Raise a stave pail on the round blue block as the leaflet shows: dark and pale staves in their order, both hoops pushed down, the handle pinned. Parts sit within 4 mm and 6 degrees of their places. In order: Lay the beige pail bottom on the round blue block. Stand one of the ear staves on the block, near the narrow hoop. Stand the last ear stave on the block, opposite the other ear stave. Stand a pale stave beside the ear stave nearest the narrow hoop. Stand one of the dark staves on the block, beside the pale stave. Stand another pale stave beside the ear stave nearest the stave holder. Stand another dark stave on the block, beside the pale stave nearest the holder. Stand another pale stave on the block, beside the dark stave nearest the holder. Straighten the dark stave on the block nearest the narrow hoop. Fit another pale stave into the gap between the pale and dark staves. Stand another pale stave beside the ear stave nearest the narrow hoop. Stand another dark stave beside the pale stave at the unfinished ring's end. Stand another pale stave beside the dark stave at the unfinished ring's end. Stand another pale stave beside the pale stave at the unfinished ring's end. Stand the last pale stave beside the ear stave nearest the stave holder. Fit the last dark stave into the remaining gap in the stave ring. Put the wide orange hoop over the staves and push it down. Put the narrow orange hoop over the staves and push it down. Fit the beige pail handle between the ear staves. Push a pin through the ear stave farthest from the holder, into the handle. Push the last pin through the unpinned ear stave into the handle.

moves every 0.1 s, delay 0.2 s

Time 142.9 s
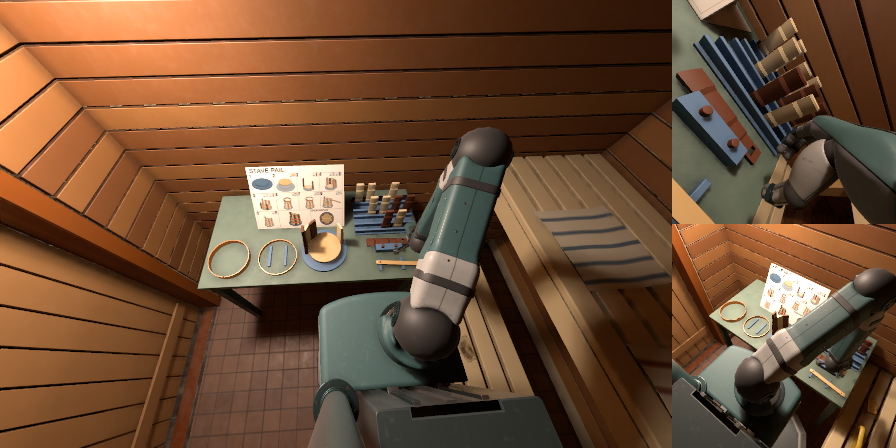C558 R584713363532595501497500600047t515516624i523578625m507578626e572574335 E496558

Rt500489501i497513501m499479487
Rt500479501i495522500m499471471
Rt500478499i494520499m500472457
Rt500482498i494515497m501486463
Rm501495478
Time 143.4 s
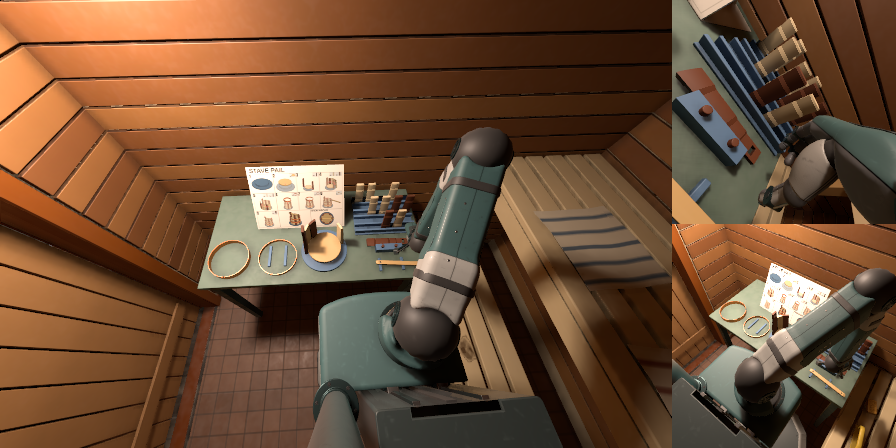C558 R584713363532595501497500600054t515506626i521590627m505558613e572574335 E496558

hold
Rm500499497
hold
Rt500510501i500495501m500500499
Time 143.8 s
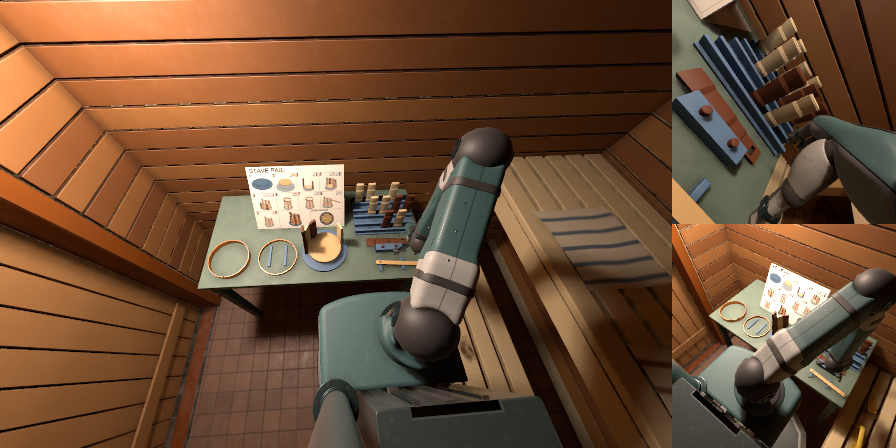C558 R584713363532595501497500600071t515488623i515605624m506544576e572574335 E496558

R500502502t500516501i500488501
R500505504t500515501i500488501
R500507504t500512500i500487500
R499508504500499500500t500513500i500487500
R499507505t500513500i500487500
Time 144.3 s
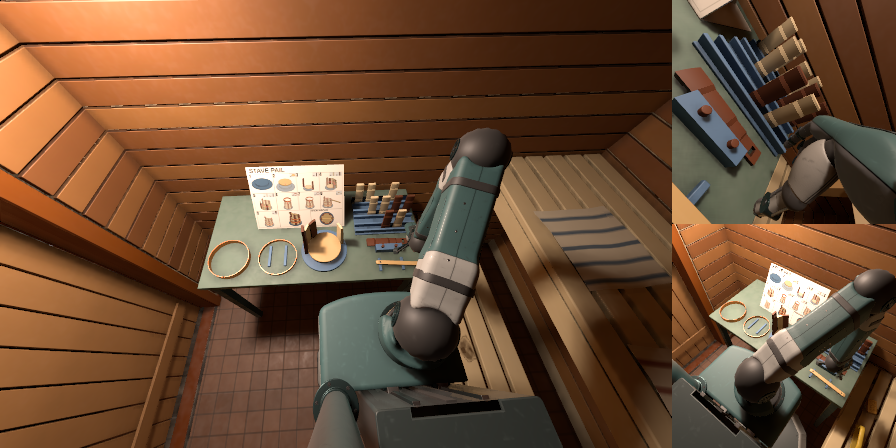C558 R584714364532595501497500600052t515502624i515594625m506543574e572575335 E496558

R499507505t500506500i500493500
R499508505t500503500i500495500
R499507505500499500500t500502500i500496500
R499507505
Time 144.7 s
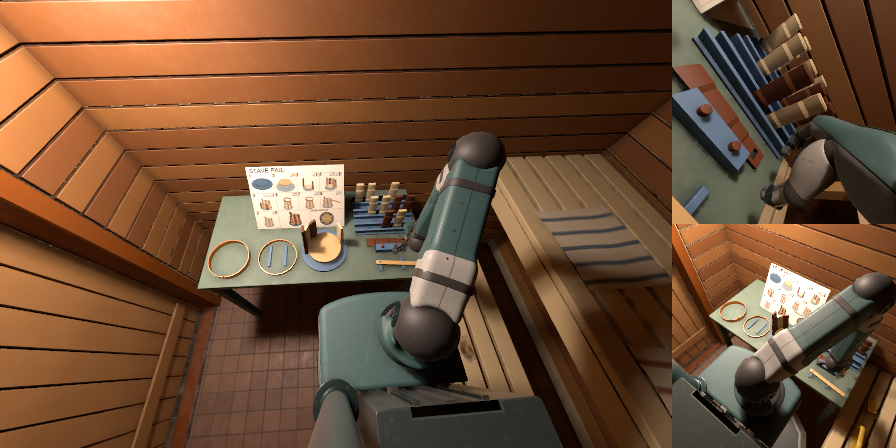C558 R584717366532595502496500600032t515515624i515580625m506544574e572578337 E496558

R499507505t500502500i500496500
R499507505t500499500i500499500
R499506504t500504500i500495500m500500499
R500503502500500500500t500501500i500501500m501500500
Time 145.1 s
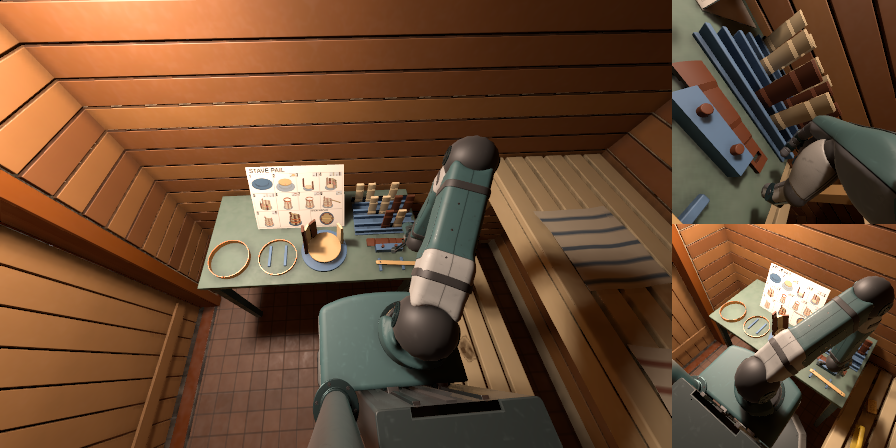C558 R584721369532595502495500600028t515516624i515576625m506543574e572582339 E496558

R500501501m500500501
Rt500499500m500500501
hold
hold
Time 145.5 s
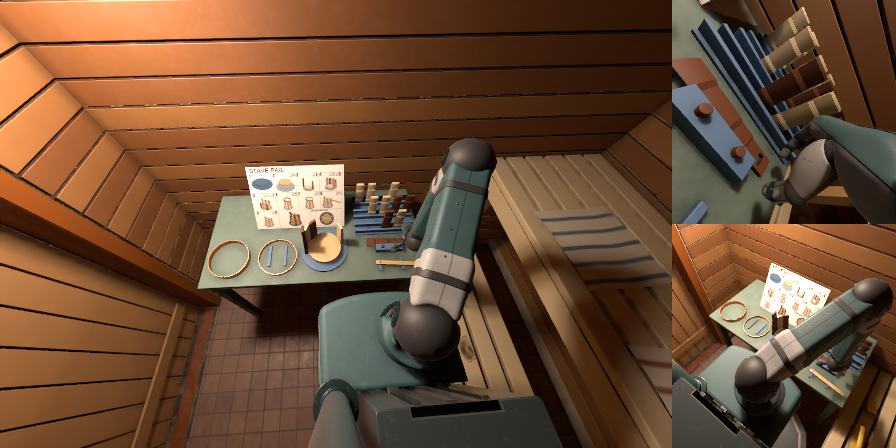C558 R583722370532595502495500600026t515518624i515575625m507543574e572583339 E496558

R499508503
R499515505501499499500
R499518506502499499500
R499518505
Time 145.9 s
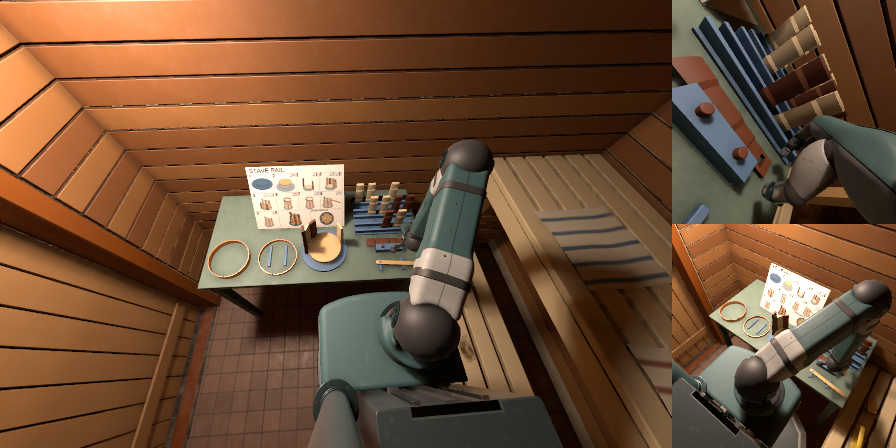C558 R583725371532595502494499600028t515517624i515576625m506543575e572585340 E496558

R499515504
R499512502
R499507501
hold
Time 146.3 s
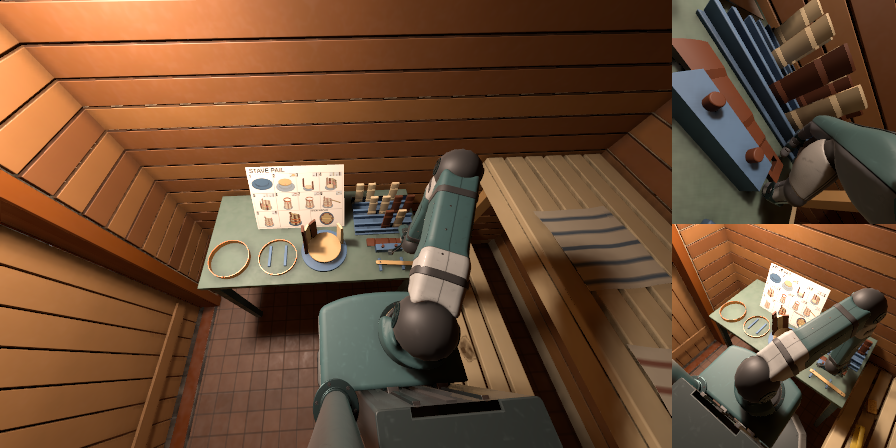C558 R583732373533594504494498600028t514517624i515576625m506543575e572594343 E496558

Rt501505500i500495500
hold
Ri500495500
Rt501505500i500495500
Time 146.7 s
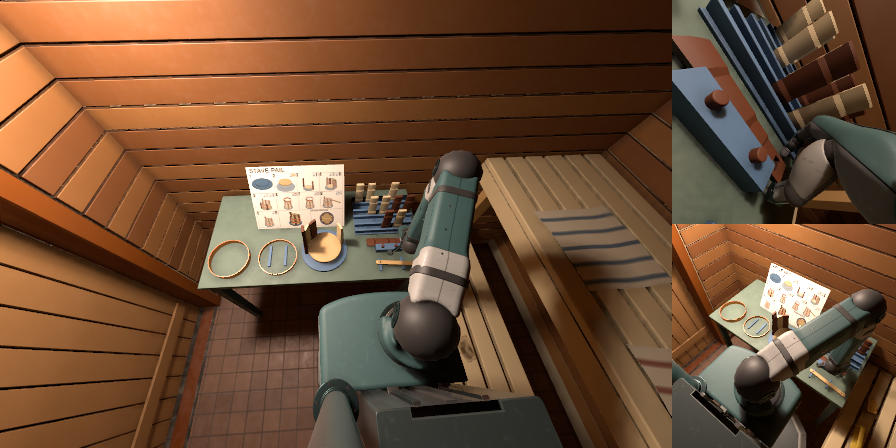C558 R583733373532595504494498600026t514518624i515574625m506543575e572594343 E496558

Ri500495500
Rt501500500i500495500
Ri500495500
Ri500495500
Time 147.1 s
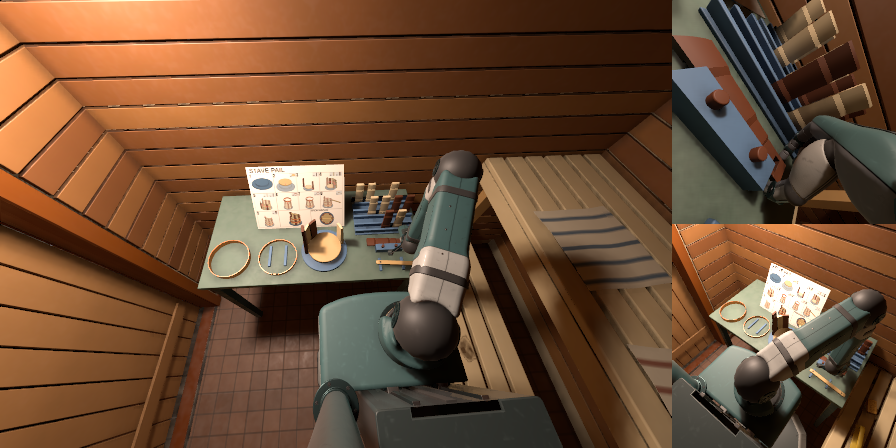C558 R583732373532595503494499600022t514519624i515569626m506543575e572594343 E496558

Ri500494500
Ri500494500
Ri500493499
Rt501504500i500495499m500500499
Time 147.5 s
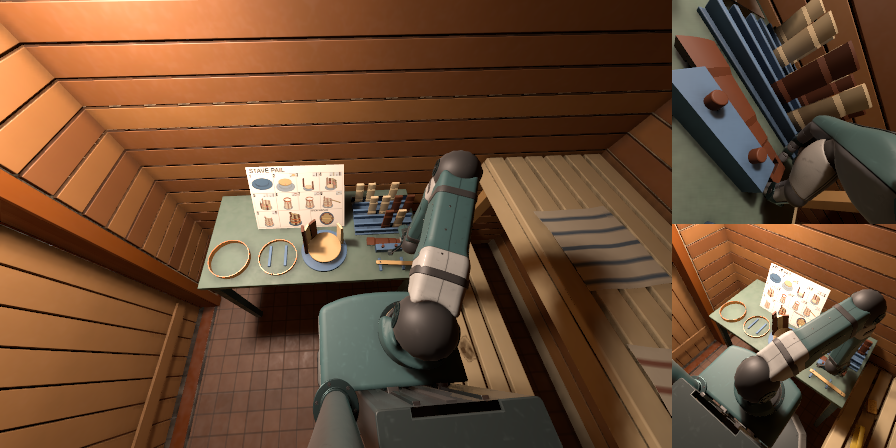C558 R583732373533594504494498600022t514517624i515565626m506543575e572594343 E496558

Rt501507499i501494498m500500497
hold
Rt502507499i501495498m500500497
Ri501495499m500500497
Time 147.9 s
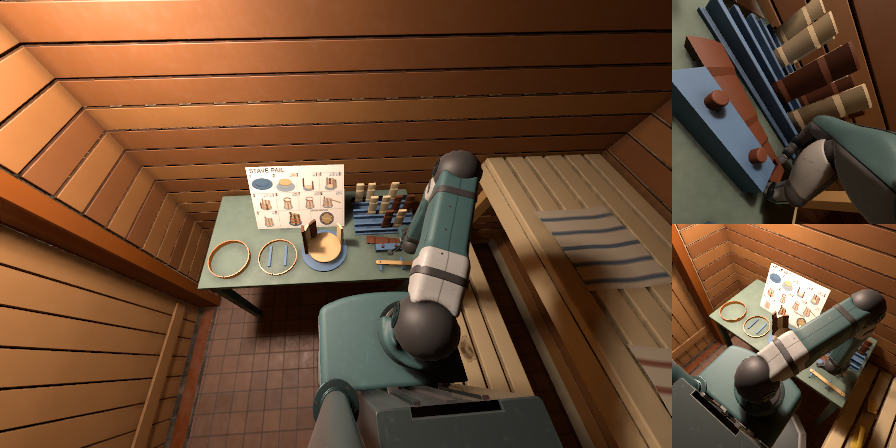C558 R583732373533594504494498600019t514518624i515562626m506544573e572594343 E496558

hold
Rm500500497
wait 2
R500500500
R500498500
R499494501500502502500t501505500i500496499m500500499
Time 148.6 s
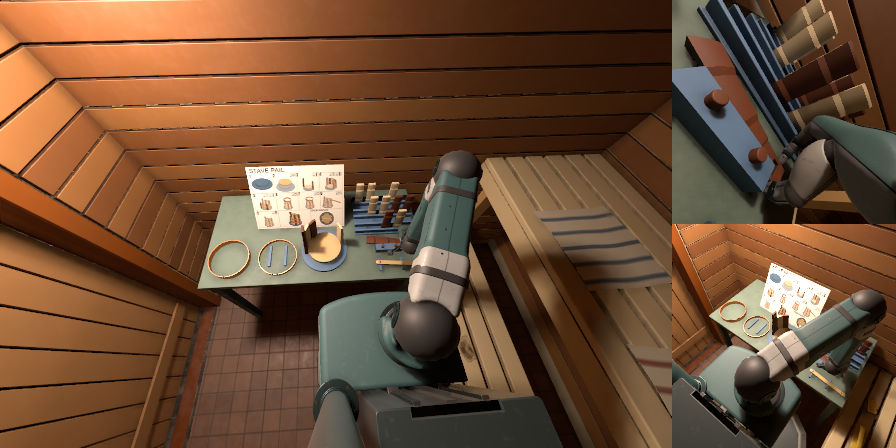C558 R583732373533594504494498600019t514519624i516562626m507544568e572594343 E496558

R499490500500504504500
R500489500500504504500
R499487500500504504500
R497482500500503503500
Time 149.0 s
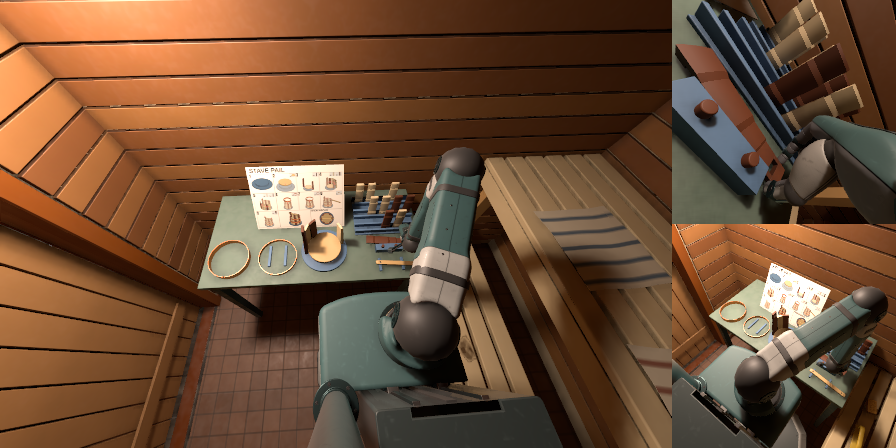C558 R583730373529596503498498600019t515519624i515562626m507544568e572591342 E496558

R495477500500502502500
R493475500500501502500
R491475500500500502500
R489475501500500502500
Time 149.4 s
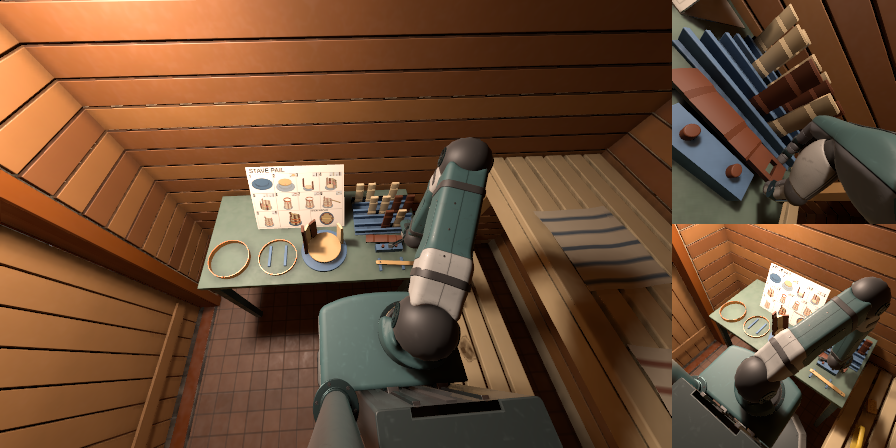C558 R581721373525597502502498600018t515519624i515562626m507544567e570583340 E496558

R488476501500500502500
R487477500500500503500
R485478500499500503500
R484480501500500503500
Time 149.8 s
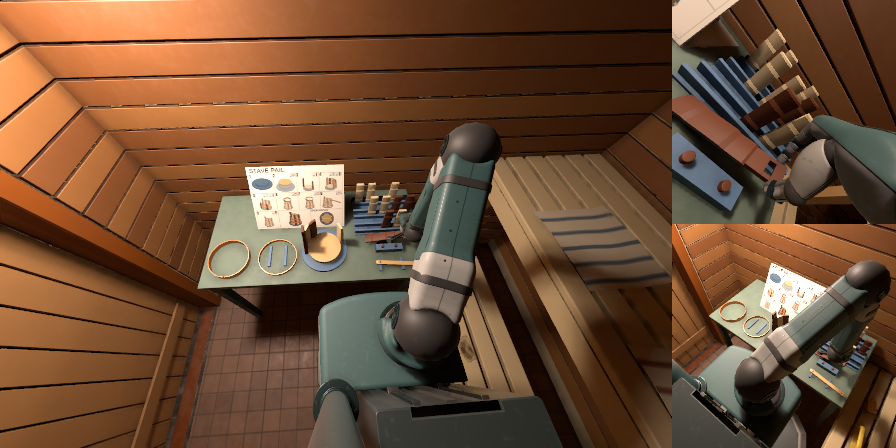C558 R575709373521598502502497600018t515519624i515562626m507544567e565570335 E496558

R482481501500500504500t499504499m500500501
R481482501500500504500
R480483501500500504500
R479484500500500504500
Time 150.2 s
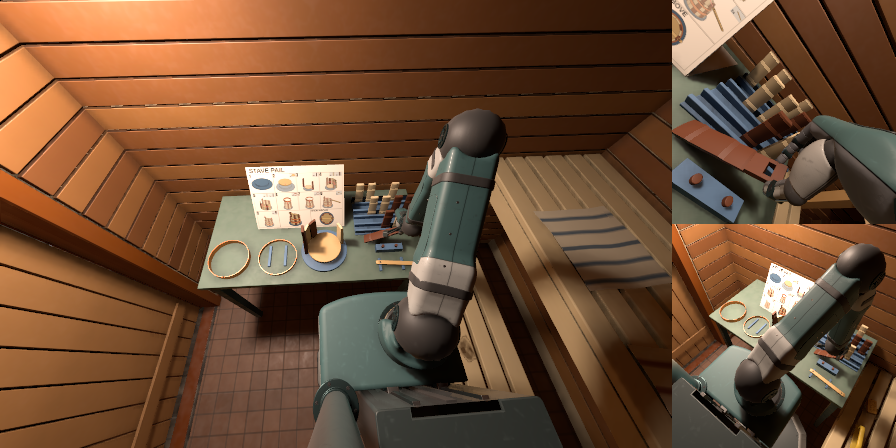C558 R569701373517599502502498600018t515519624i515562626m507544568e561563331 E496558

R477485501500500504500
R477487501500500504500
R476489501500500504500
R476490501500500505500
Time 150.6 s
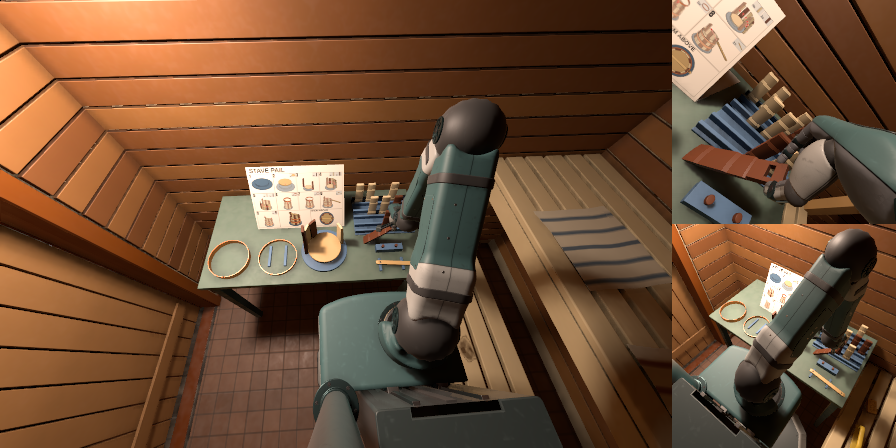C558 R559695373511599502502498600018t514519624i515562626m507544568e555557327 E496558

R476491501500500505500
R478494501500500504500
R482496501500500503500
R489498500500500502500
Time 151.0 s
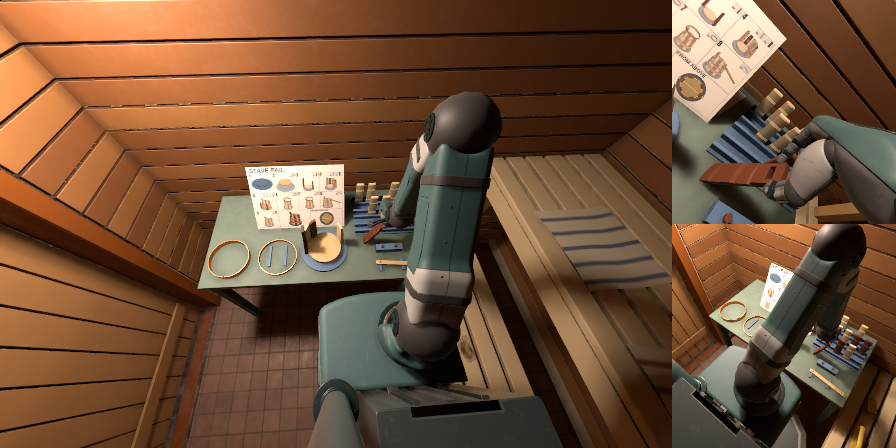C558 R549690373504600502502498600018t514519624i515562626m507544568e549553324 E496558

hold
hold
hold
R496500502499498500500
R492500504
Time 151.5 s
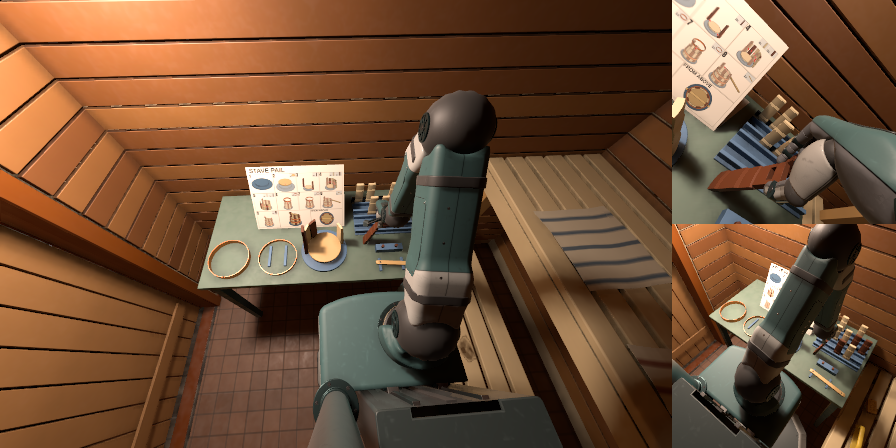C558 R545690373502600502502498600018t514519624i515562626m507544568e547552323 E496558

R489500503499498501500
R488500501
R489500500500499502500
R491500500500500502500
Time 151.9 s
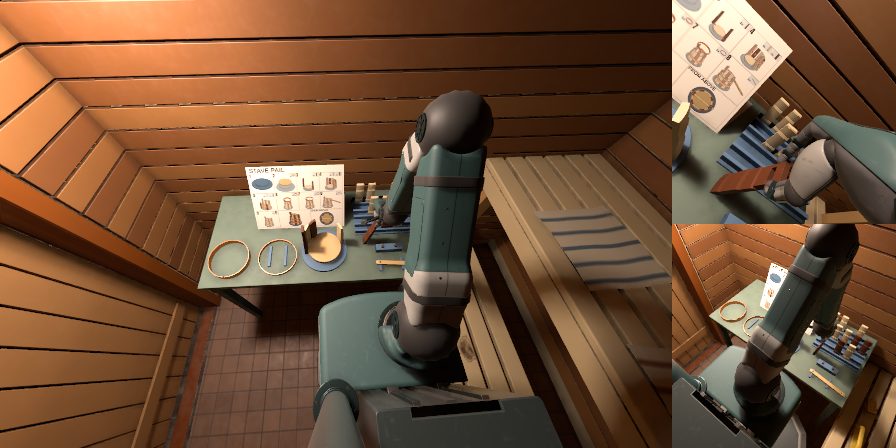C558 R542690374501600501499499600018t514520624i515562626m507544568e545552323 E496558

R492500500
R492500500500500502500
R492500500
R493500500500500501500
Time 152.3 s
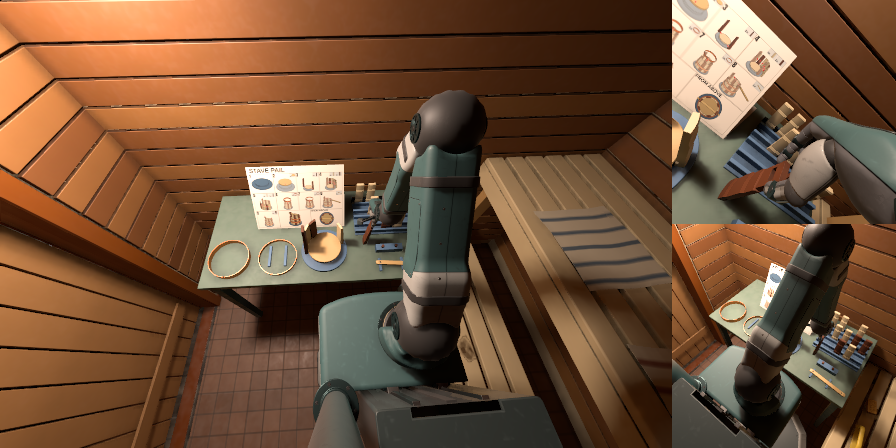C558 R538689374499600501499499600018t514520624i515562626m507544568e543552323 E496558

R496500500500500501500
R498500500
hold
hold
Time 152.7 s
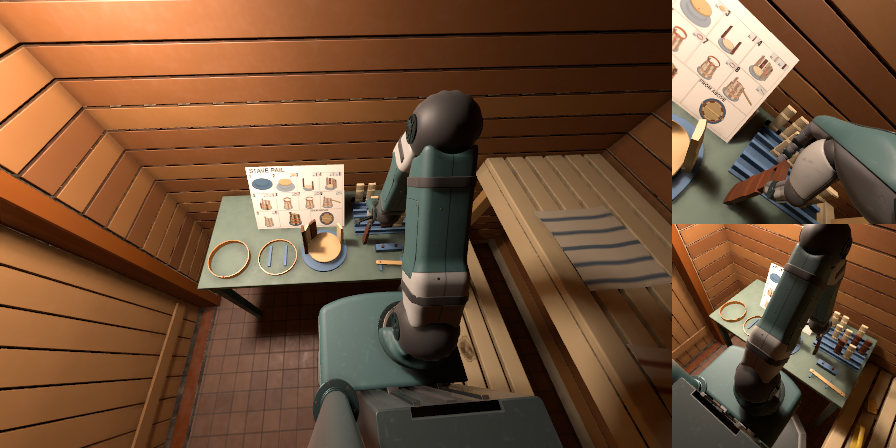C558 R536689374498600501499499600018t514520624i515562626m507544568e542552323 E496558

hold
Rt500501500i500499500
Rt500499500i500501500
Rt500497500i500503500
Rt500495500i500505500
Rt501485500i500522499m500500502
Rt501490500i500519499
Rt501496500i500514499m500500502
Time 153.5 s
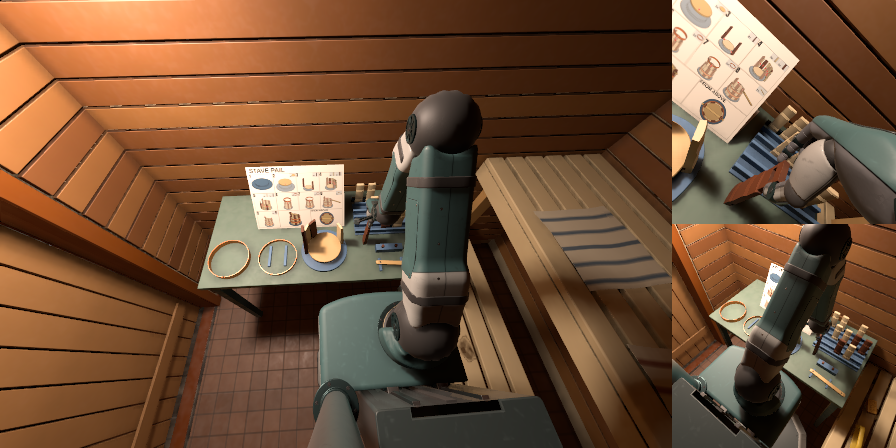C558 R535689374497600501499499600022t514517624i515565626m507544568e542552323 E496558

Rt501503500i500504500m500500504
hold
hold
hold
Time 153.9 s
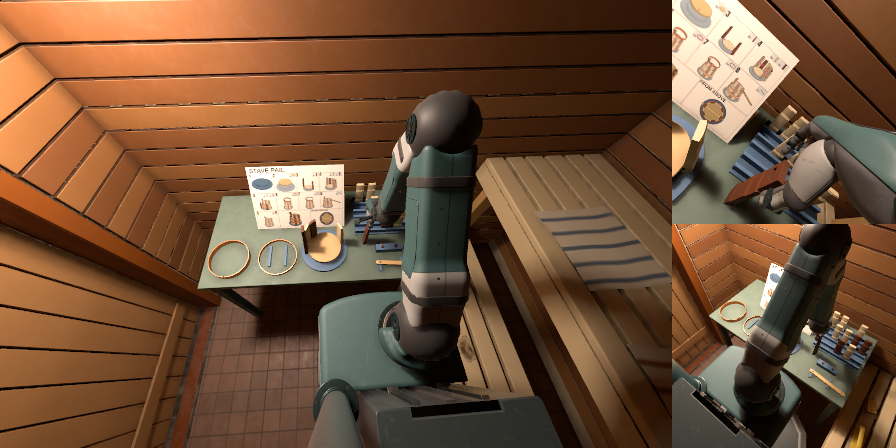C558 R535689374497600501499499600040t515509624i515583625m507544571e542552323 E496558

R500499500
R500493500
R500486500
R500478500
R500474500
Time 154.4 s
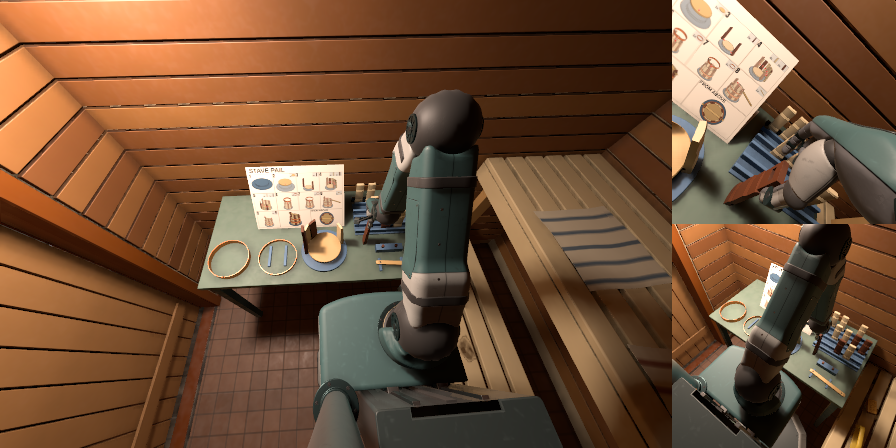C558 R535688374497600501499499600038t515511624i515583625m507544574e542551322 E496558

R500477500
R500482500
R500490500
R500497500
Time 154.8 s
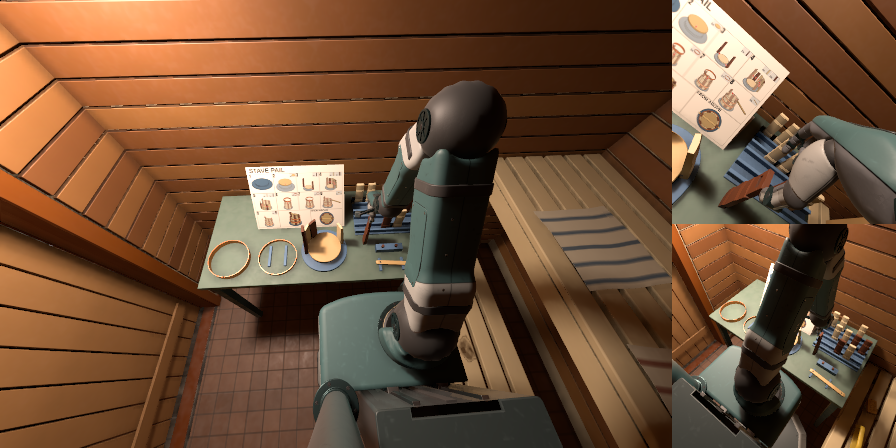C558 R535678374497600501499499600038t515511624i515583625m507544574e542544313 E496558

hold
hold
hold
Rt500497501i501503501m499500505
Rt500490501i503510501m499502521
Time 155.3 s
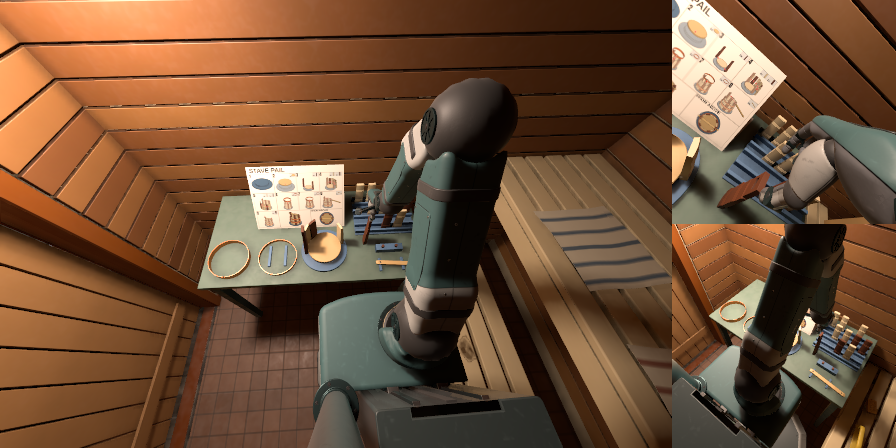C558 R535676374497600501499499600038t515511624i515583625m507544574e542542311 E496558

Rt500483500i505514500m498522542
Rt500481498i506518498m500555545
Rt500486498i506513498m501554530
Rm502537511
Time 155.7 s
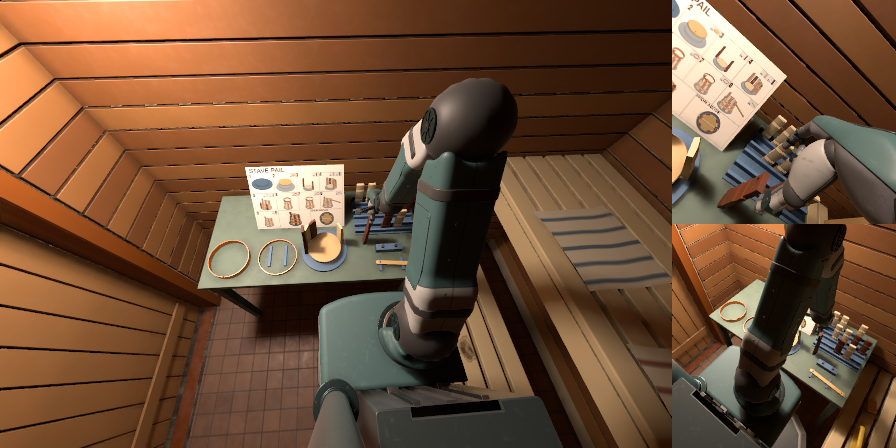C558 R535676374497600501499499600060t515498625i519595626m505552606e542542311 E496558

Rm501519500
hold
R500500500500499499500t500505501i500493501m500495499
R500500500498494496500t500516501i500486501m500489500
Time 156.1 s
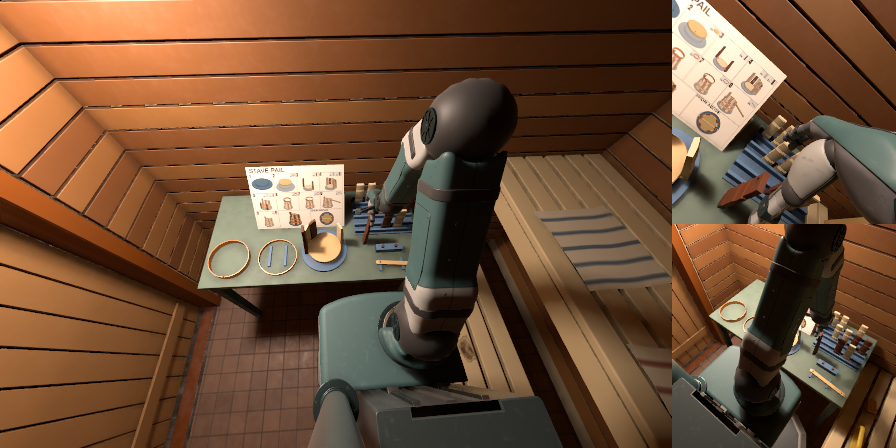C558 R535676374497600501499499600096t515488623i524606624m506602626e542542311 E496558

R499500500496488492500i500486501m500488500
R498499500494481487500t500512500i500489500m500488500
R497499500493475484500t500512500i500489500m500488500
R497499500492472484500t500513500i500489500m500488500
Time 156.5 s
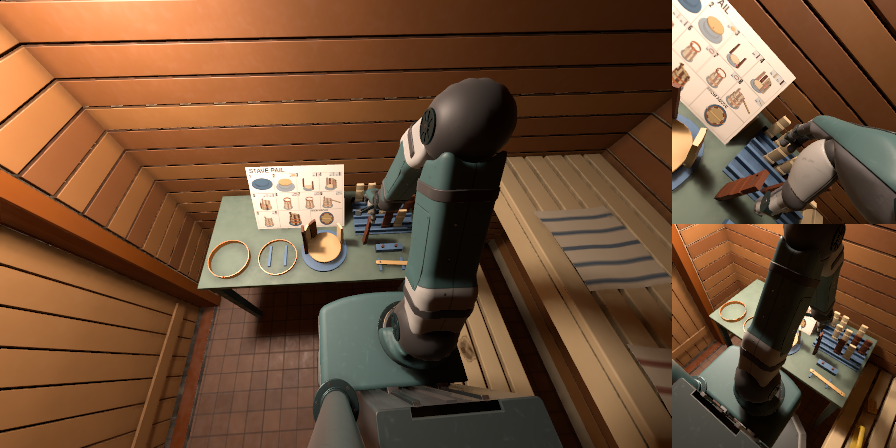C558 R535676374510599496482506598072t515504624i524590626m506591625e542542310 E496558

R497500499492472485500t500513500i500489500m500488500
R497501499492471485500t500511500i500489500m500488500
R497502498492470486500t500509500i500489500m500490500
R498503498493471487500t500501500i500498500m500499500
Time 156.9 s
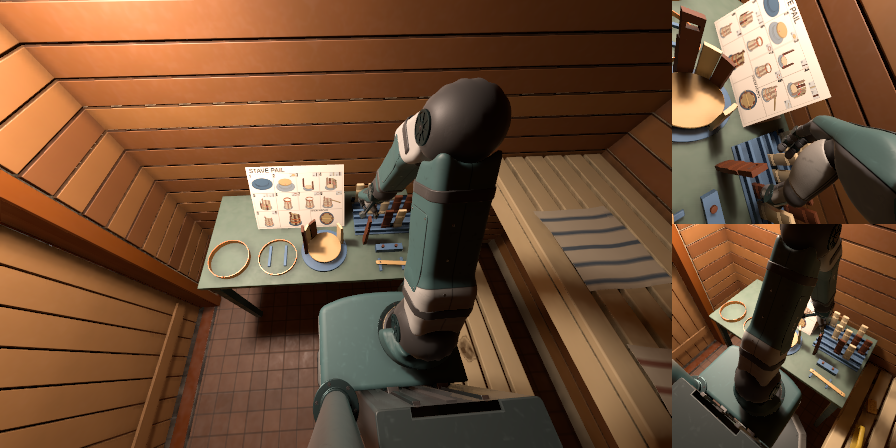C558 R535675374533594495450522583047t515516624i524578626m506578625e540542310 E496558

R498504498493471488500t500501500i500496500m500497500
R498505498492470489500m500499500
R499506497492470490500t500504499i500495499m500496499
R499506498493470491500t500502500i500498500m500499500
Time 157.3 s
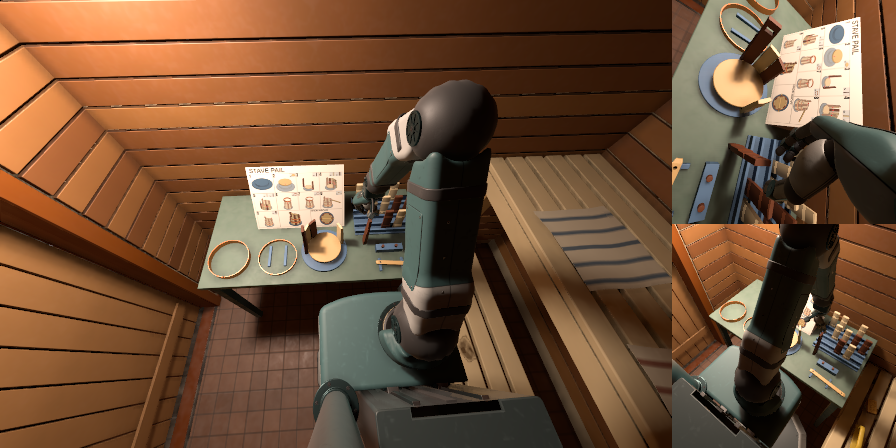C558 R535677373551586504425543550036t515520624i524572626m506572625e538544312 E496558

R500506497493471492500t500505499i500498499m500498499
R500504498494476494500t500501500i501500500m501500500
R500503499495482496500t500504500i500499500m500498500
R500502499497491498500t500500501i500502501m500500501
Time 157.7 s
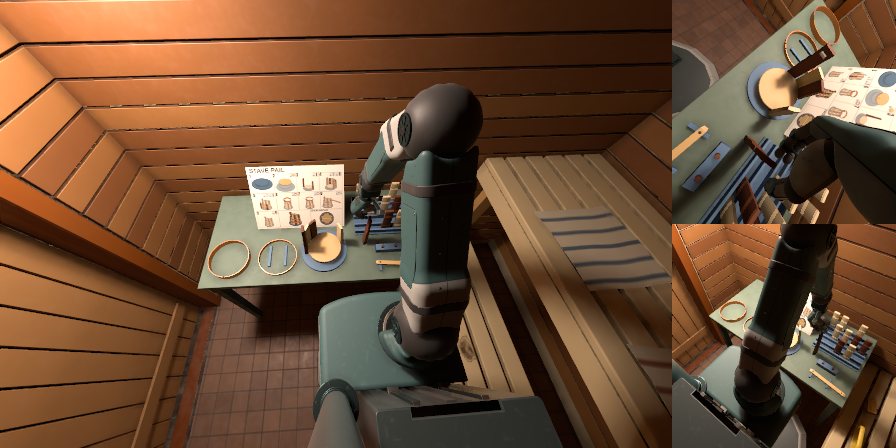C558 R535679373557579520418557509029t515524624i524568625m506569625e536546316 E496558

hold
R500500500500500500500i500501500m500501500
Rt500499500
hold
R500503501497503500500
R500507501492505500500
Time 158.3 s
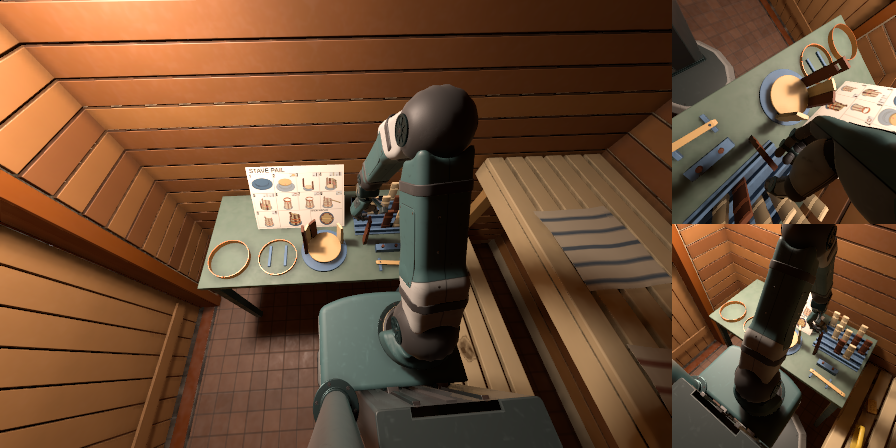C558 R535680373557579524420559497030t515525625i524569626m506569625e536547317 E496558

R500513502489507499500
R500518503489508499500
R500519502494505499500
R500516500498502500500
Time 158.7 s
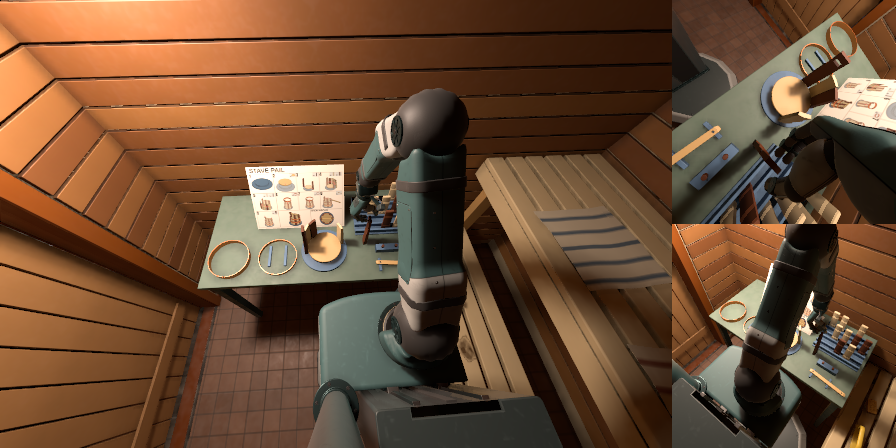C558 R535683373559580512420560497030t515524625i524569625m506570625e535551321 E496558

R500509499
hold
hold
Rt500506500i500495500m500495500
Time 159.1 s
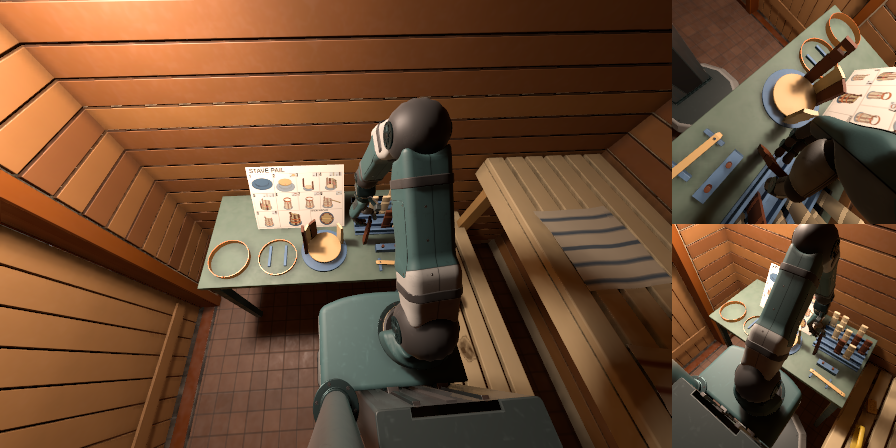C558 R535690373560580504420560497030t515524625i524569625m506570625e534557327 E496558

hold
Rt500506500i500495500m500495500
Rt500505500i500494500m500495500
Rt500505500i500495500m500495500
